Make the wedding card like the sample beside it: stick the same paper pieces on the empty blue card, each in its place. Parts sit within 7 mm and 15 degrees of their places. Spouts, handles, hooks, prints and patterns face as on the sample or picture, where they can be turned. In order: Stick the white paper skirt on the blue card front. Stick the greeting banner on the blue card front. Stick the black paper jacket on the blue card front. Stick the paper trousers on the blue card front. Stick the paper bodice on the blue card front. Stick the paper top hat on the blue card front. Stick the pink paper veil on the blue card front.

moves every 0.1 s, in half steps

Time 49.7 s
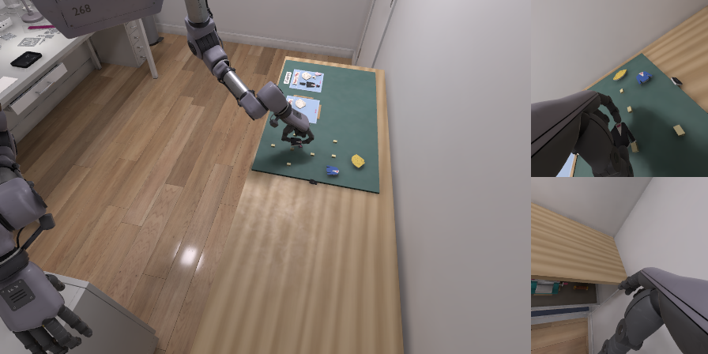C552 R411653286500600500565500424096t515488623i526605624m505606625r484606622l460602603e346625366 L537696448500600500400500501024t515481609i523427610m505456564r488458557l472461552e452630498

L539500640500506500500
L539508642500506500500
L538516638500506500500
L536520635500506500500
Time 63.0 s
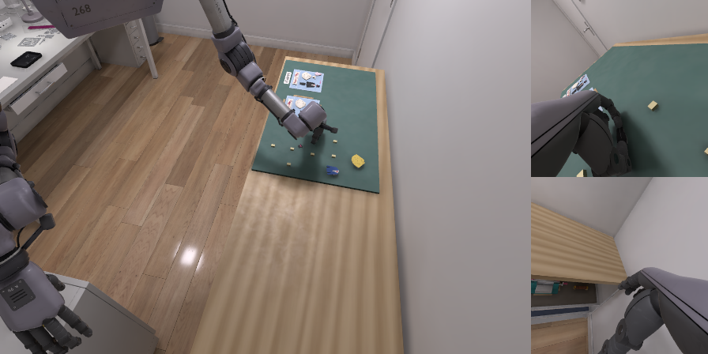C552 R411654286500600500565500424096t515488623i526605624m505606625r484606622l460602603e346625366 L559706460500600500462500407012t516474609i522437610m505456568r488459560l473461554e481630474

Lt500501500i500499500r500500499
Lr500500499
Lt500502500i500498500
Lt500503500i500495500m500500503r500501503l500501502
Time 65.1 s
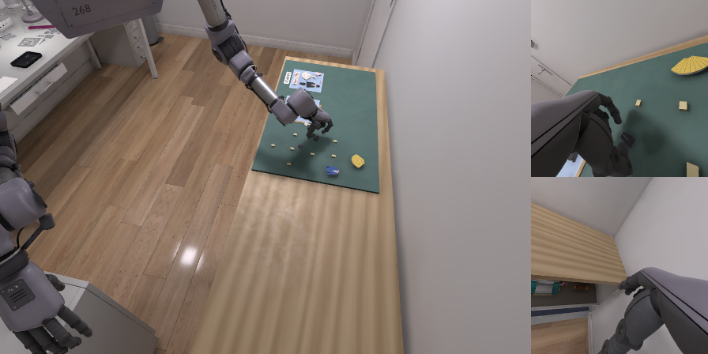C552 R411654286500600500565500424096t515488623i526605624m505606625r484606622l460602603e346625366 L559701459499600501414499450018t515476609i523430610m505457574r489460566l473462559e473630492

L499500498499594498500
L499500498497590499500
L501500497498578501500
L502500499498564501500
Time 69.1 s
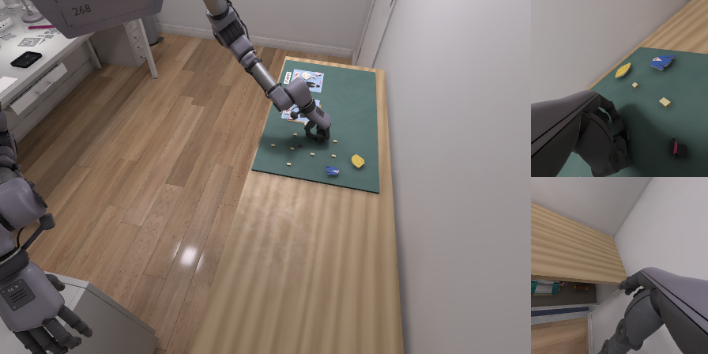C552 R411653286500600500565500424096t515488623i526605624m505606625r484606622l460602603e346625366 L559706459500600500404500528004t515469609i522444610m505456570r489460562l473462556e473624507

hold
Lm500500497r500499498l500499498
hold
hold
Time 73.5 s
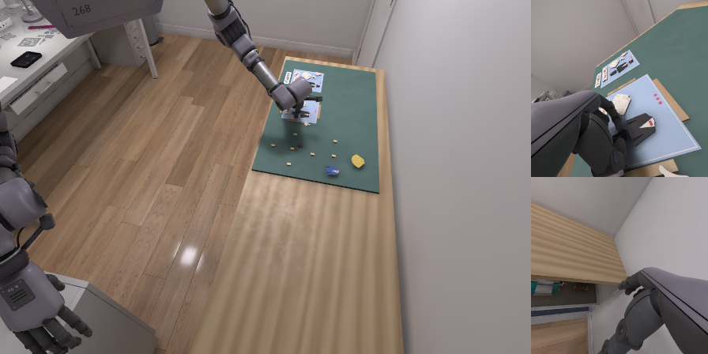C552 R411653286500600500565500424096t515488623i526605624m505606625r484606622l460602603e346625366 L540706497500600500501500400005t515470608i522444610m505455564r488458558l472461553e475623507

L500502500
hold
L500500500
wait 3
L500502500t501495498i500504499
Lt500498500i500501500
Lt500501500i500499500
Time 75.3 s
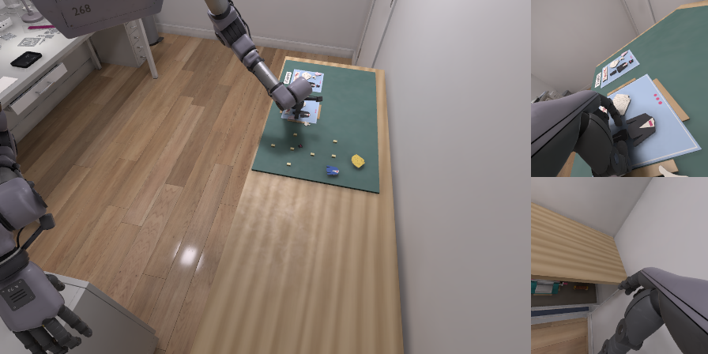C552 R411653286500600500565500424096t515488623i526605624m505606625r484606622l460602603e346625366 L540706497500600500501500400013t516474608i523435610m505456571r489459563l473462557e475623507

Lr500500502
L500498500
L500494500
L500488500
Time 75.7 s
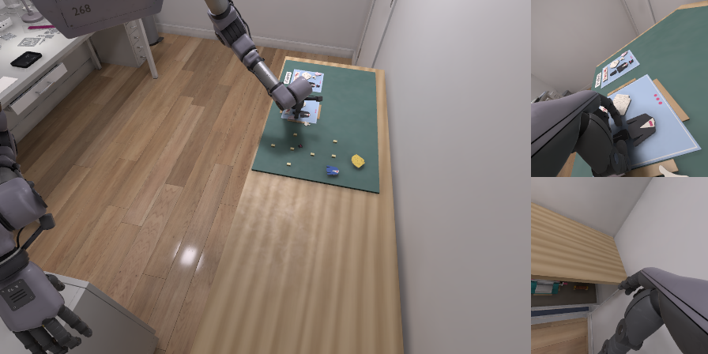C552 R411653286500600500565500424096t515488623i526605624m505606625r484606622l460602603e346625366 L540705497500600500501500400012t515473608i523435610m505456574r489460566l473462559e475623507

L500482500500502500500
L499476498500506500500
L499474492500512500500
L494476476500530500500
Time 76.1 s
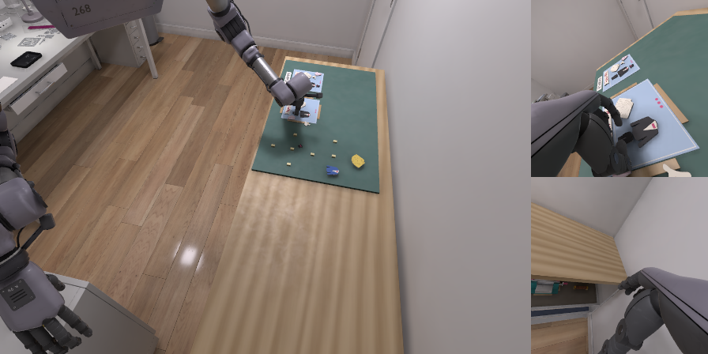C552 R411653286500600500565500424096t515488623i526605624m505606625r484606622l460602603e346625366 L540702497500600500498500400012t515473608i523435610m505456574r489460566l473462559e474622510

L490482461500550500500
L485482445500572500500
L486480436500586500500
L484478433500592500500
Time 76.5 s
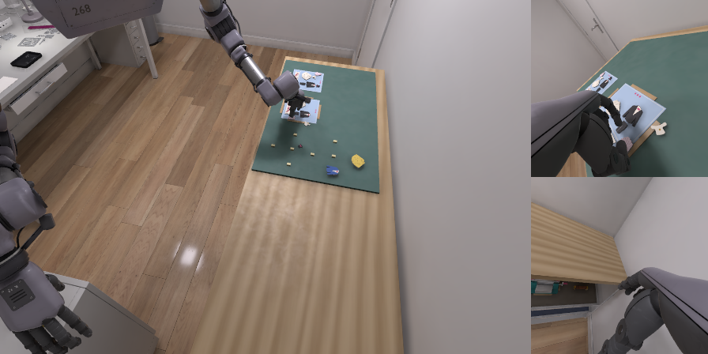C552 R411653286500600500565500424096t515488623i526605624m505606625r484606622l460602603e346625366 L538697486500600500452500412012t515473608i523435610m505456574r489460566l473462559e464622512

L484478433500592500500
L485480441500582500500
L490484452497566499500
L493490468497542499500
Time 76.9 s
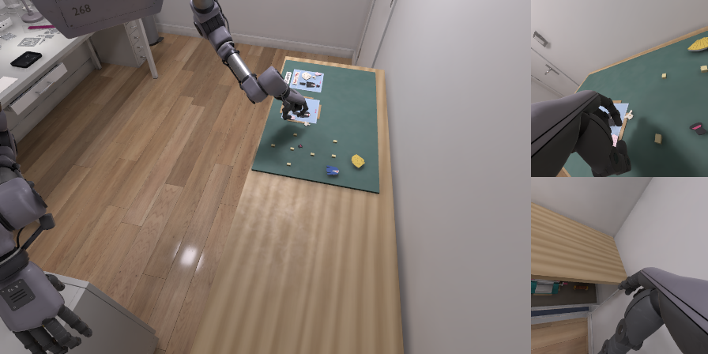C552 R411653286500600500565500424096t515488623i526605624m505606625r484606622l460602603e346625366 L535693475500600501415500448012t515473608i523435610m505456574r489460566l473462559e455621516

L496494485498522501500
L499498494
hold
L500500500499500498500
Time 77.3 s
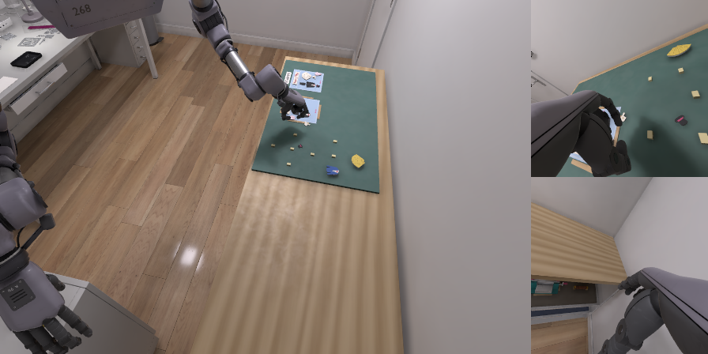C552 R411653286500600500565500424096t515488623i526605624m505606625r484606622l460602603e346625366 L534692472499600500408500461012t515473608i523435610m505456574r489460566l473462559e455620517

L500500500
hold
B500501501
B505504510
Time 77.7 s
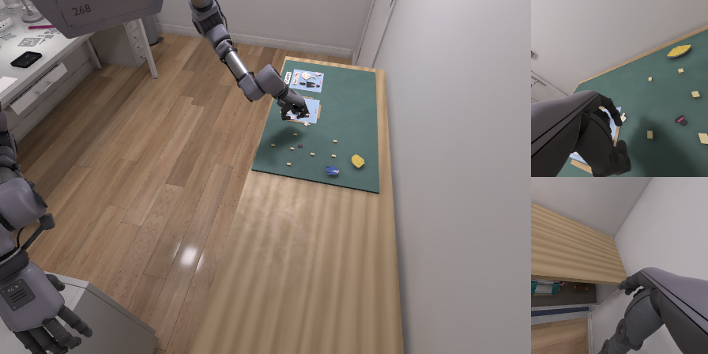C552 R411653286500600500565500424096t515488623i526605624m505606625r484606622l460602603e346625366 L534692472500600500408500461012t515473608i523435610m505456574r489460566l473462559e454620517

B515511526
B525518545
B533524559
B536527565
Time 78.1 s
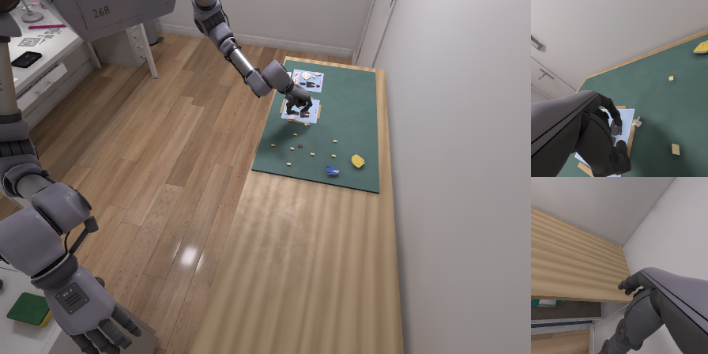C552 R439653285500600500573500431096t515488623i526605624m505606625r484606622l460602603e366625358 L541692484500600500413500451012t515473608i523435610m505456574r489460566l473462559e456620520

B536527565
B533525560
B525518545
B515511527
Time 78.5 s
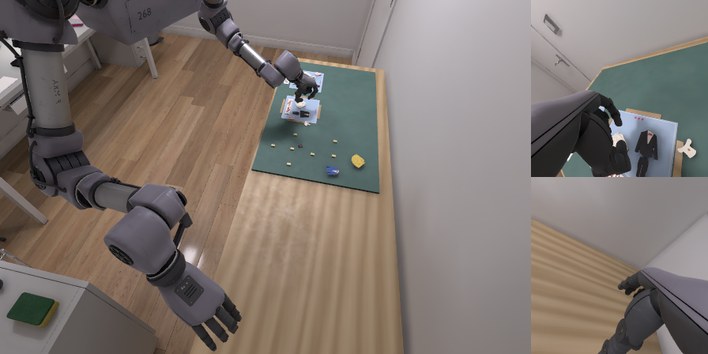C552 R481653290500600500583500445096t515488623i526605624m505606625r484606622l460602603e397626349 L549692503501600500422500437012t515473608i523435610m505456574r489460566l473462559e459620524

hold
hold
hold
hold
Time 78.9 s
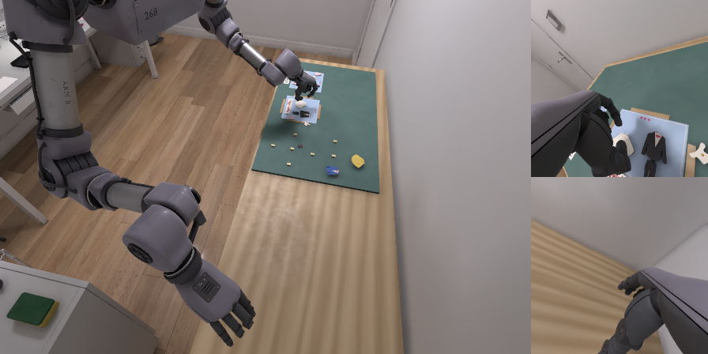C552 R485654291500600500584500446096t515488623i526605624m505606625r484606622l460602603e400625349 L548692505500600500423500436012t515473608i523435610m505456574r489460566l473462559e459620525

hold
hold
L500500496500504500500
L501500491502512499500
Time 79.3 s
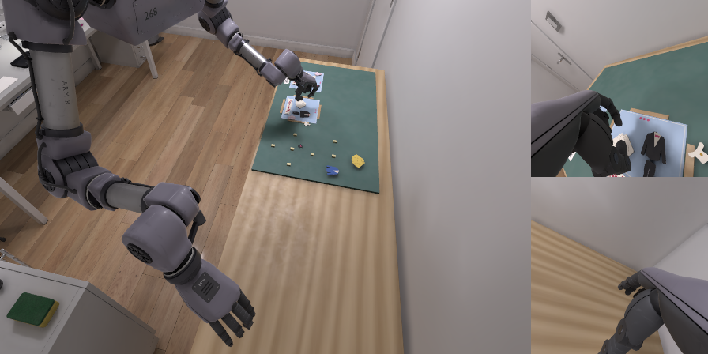C552 R485653291500600500584500446096t515488623i526605624m505606625r484606622l460602603e400625349 L549692504500600500422500438012t515473608i523435610m505456574r489460566l473462559e459620525

L500504476506532499500
L502506460511552500500
L503510442513570501500
L504514433514584503500
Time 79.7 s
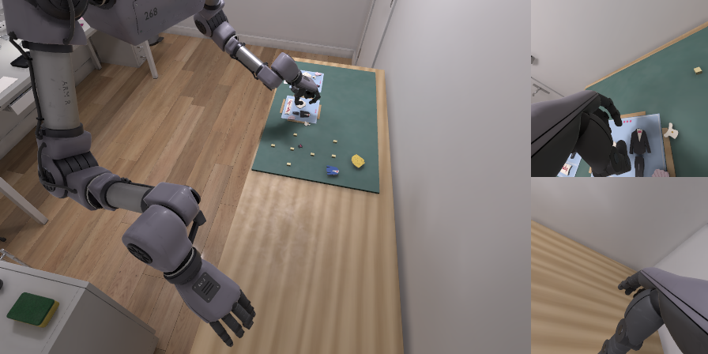C552 R485653291500600500584500446096t515488623i526605624m505606625r484606622l460602603e400625349 L549693496502600508404504473012t515473608i523435610m505456574r489460566l473462559e456621522

L504522429516590506500
L505526430518592507500
L505526437517580508500
L504524448512566508500
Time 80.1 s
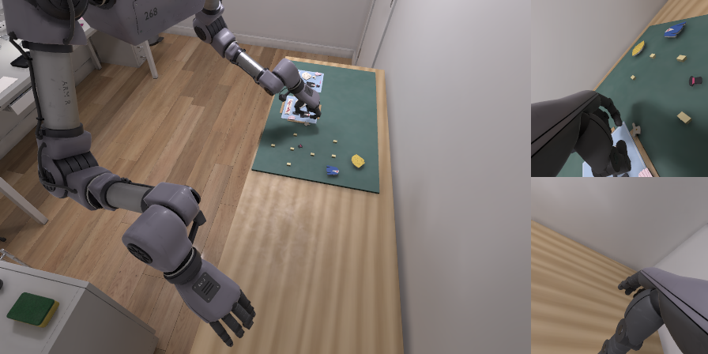C552 R485653291500600500584500446096t515488623i526605624m505606625r484606622l460602603e400625349 L550698484504598518403499526012t515473608i523435610m505456574r489460566l473462559e455624516

L503518466507544506500
L501510482503524503500
hold
hold
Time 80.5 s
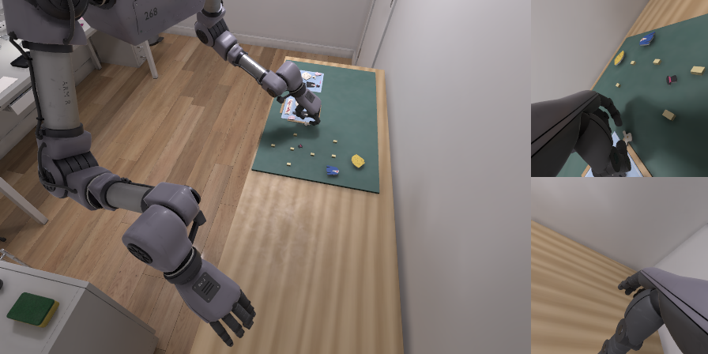C552 R485653291500600500584500446096t515488623i526605624m505606625r484606622l460602603e400625349 L550700479506598521411495546012t515473608i523435610m505456574r489460566l473462559e457626513

hold
L498510501
L498520501501500502500
L498522501
L500518500
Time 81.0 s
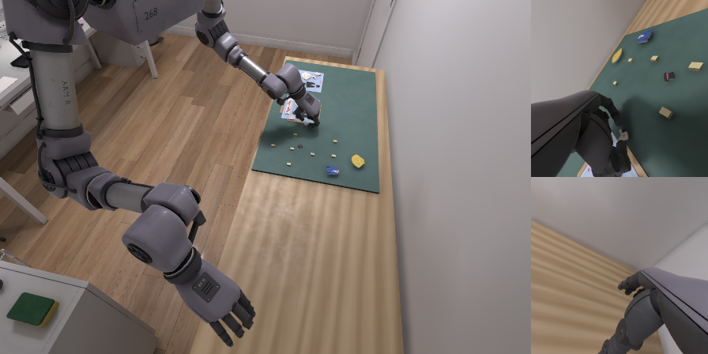C552 R485653291500600500584500446096t515488623i526605624m505606625r484606622l460602603e400625349 L550703479505598521411494546012t515473608i523435610m505456574r489460566l473462559e458627512

L500514500
L500510500
hold
hold
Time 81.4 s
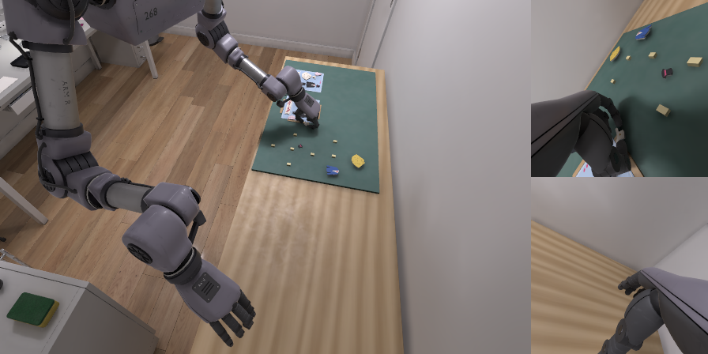C552 R485653291500600500584500446096t515488623i526605624m505606625r484606622l460602603e400625349 L550705479505598521411494546012t515473608i523435610m505456574r489460566l473462559e458627511

L500500500
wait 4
L499500498
hold
hold
hold
Lt500499500i500502500
L500502500t500495500i499505500
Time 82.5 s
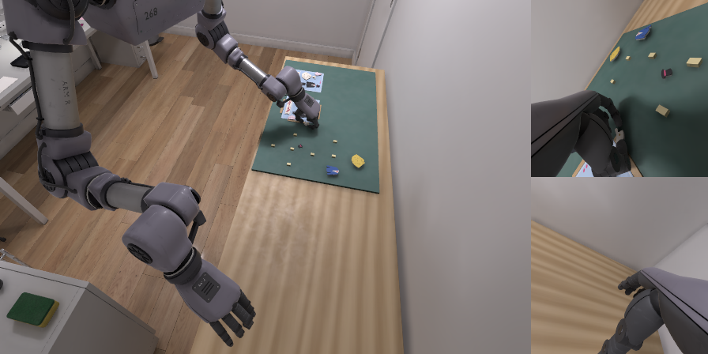C552 R485653291500600500584500446096t515488623i526605624m505606625r484606622l460602603e400625349 L550705479505598521411494546012t515473608i523435610m505456574r489460566l473462559e458627511

Li499505500
Li499506500
Lt500498500i499506500
Lt500498500i499506500
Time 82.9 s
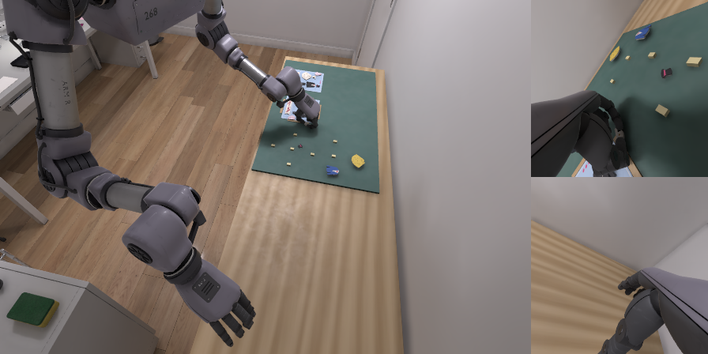C552 R485653291500600500584500446096t515488623i526605624m505606625r484606622l460602603e400625349 L550706479505598521411494546004t515468609i522442610m505456574r489460566l473462559e458627511

Lt500497500i499506500
Lt500501499i500501499
Lt501497498i500503497m500500499r500500499l500500499
Lt501496497i500504496m500500497r500500497l500500497
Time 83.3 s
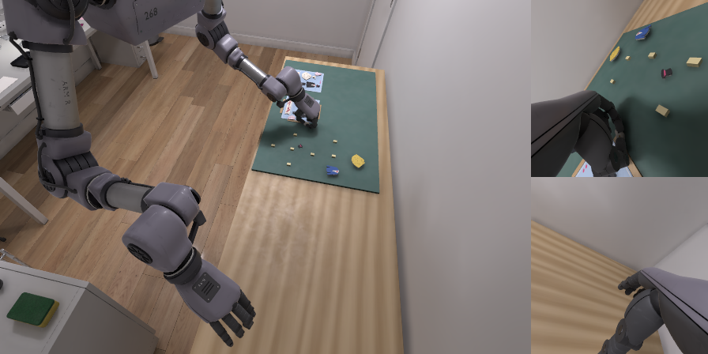C552 R485653291500600500584500446096t515488623i526605624m505606625r484606622l460602603e400625349 L550706479505598521411494546002t515468609i522445610m505456574r489460566l473462559e458627511

Lt501494498i500505498
Lm500500497r500500497l500500498
Lm500500497r500500497l500500498
L500494500t501495498m500500497l500500498
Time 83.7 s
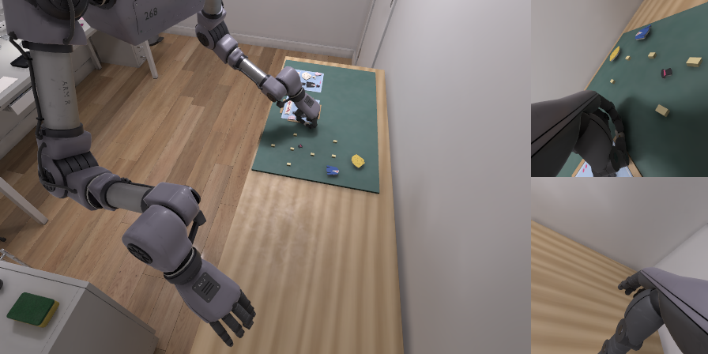C552 R485653291500600500584500446096t515488623i526605624m505606625r484606622l460602603e400625349 L550706479505598521411494546002t515468609i522445610m505456569r489460562l473462556e458627511

L500486500m500500497r500500497l500500498
L502474504498504501500
L503468512497510503500m500500497r500499498l500499498
L505474533496526506500
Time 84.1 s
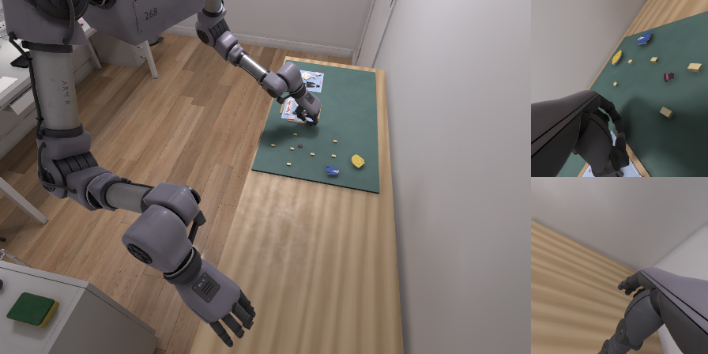C552 R485653290500600500584500446096t515488623i526605624m505606625r484606622l460602603e400625349 L550701480505598520413494549002t515468609i522445610m505456566r488459559l473462553e458625515

L508484549493542509500
L510492563490554513500
L511496567490558511500
L512500569490560511500
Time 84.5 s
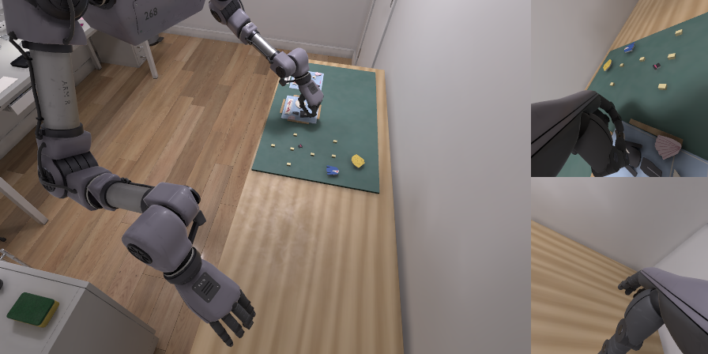C552 R485653291500600500584500446096t515488623i526605624m505606625r484606622l460602603e400625349 L552699489503599514431492572002t515468609i522445610m505456565r488459558l473461552e471613536

L511504565489558509500
L512506562489556509500
L512510562488554507500
L513512562488554507500
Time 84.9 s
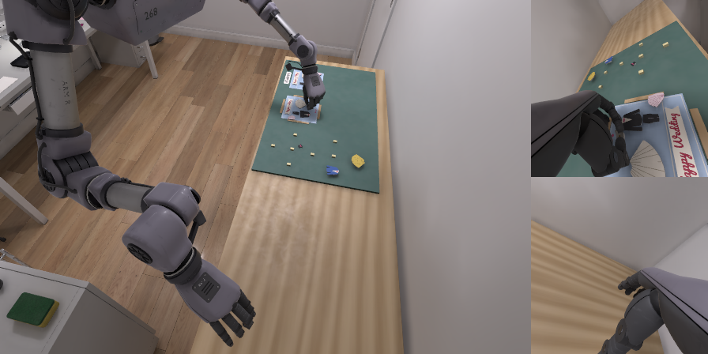C552 R485654291500600500584500446096t515488623i526605624m505606625r484606622l460602603e400625349 L554701504501600506470495595002t515468609i522445610m505456565r488459558l473461552e489601546

L512508547489544505500
L507504527492528501500
L501504513496512502500
hold
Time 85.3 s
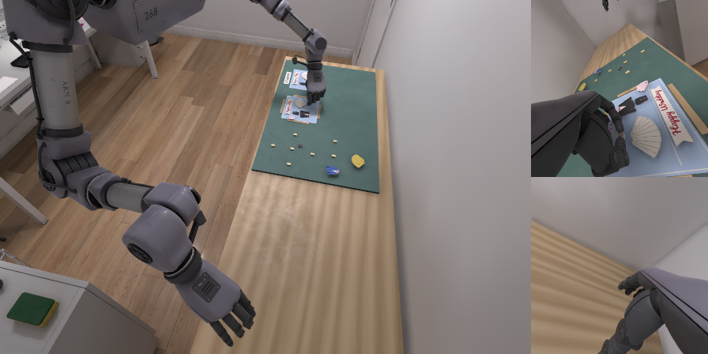C552 R485653291500600500584500446096t515488623i526605624m505606625r484606622l460602603e400625349 L556702510501600500491500600002t515468609i522445610m505456565r488459558l473461552e496601543

hold
hold
L501508497500502500500
L500516496
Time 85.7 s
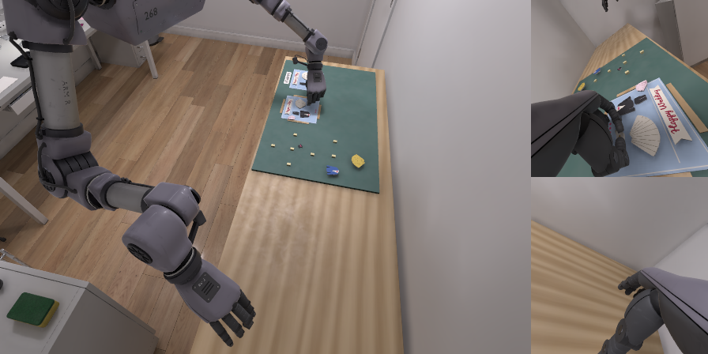C552 R485654291500600500584500446096t515488623i526605624m505606625r484606622l460602603e400625349 L556702511500600500492500600002t515468609i522445610m505456565r488459558l473461552e496602543

L500518496
L499516498
L498514501502500499500
L496512502
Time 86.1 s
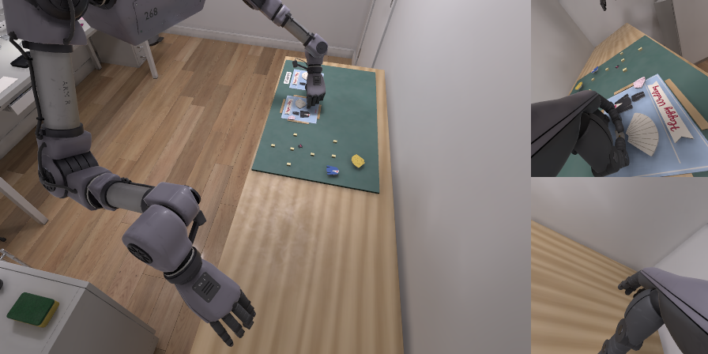C552 R485653291500600500584500446096t515488623i526605624m505606625r484606622l460602603e400625349 L556706510500600499493501600002t515468609i522445610m505456565r488459558l473461552e496605540

L496510502
hold
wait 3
L498504501
L500502500
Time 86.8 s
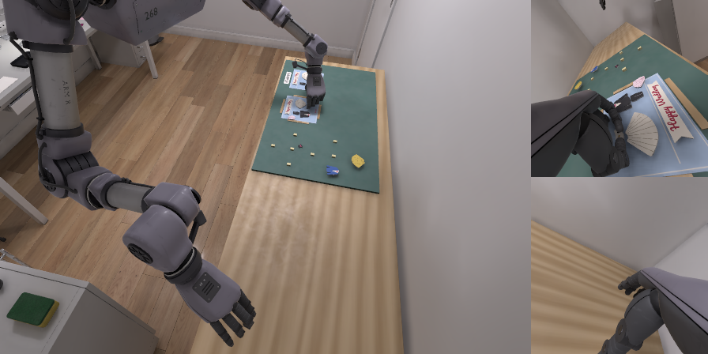C552 R485654291500600500584500446096t515488623i526605624m505606625r484606622l460602603e400625349 L556706510500600500493500600003t515469608i522446609m505456565r488459558l473461552e496605540

L500502500
hold
hold
L500500500
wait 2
Lt501496498i500503498r500499499l500499500
Lt500498500i500501500r500499500
Lt500501500i500499500r500501500l500501500
Lr500501501l500501500
Lt500502500i500498500
L500500500t500502500
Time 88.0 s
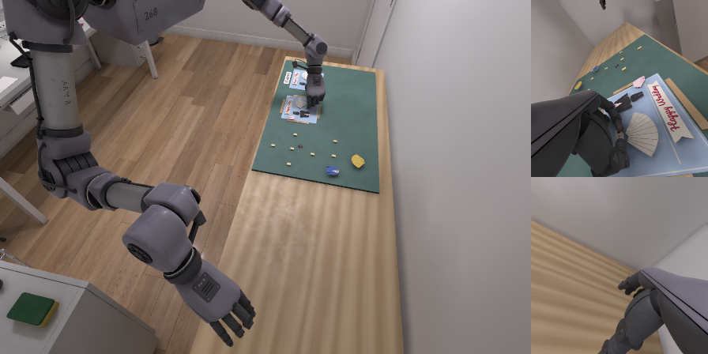C552 R485653291500600500584500446096t515488623i526605624m505606625r484606622l460602603e400625349 L556706510500600500493500600005t515470609i522444610m505456565r488459558l473462552e496605540

Lt500503500i500495500m500500502r500500502l500500502
Lt500505500i501491500m500501506r500501504l500501504
Li501491500m500500506r500501505l500501505
Lt500502500m500500506r500501505l500500504
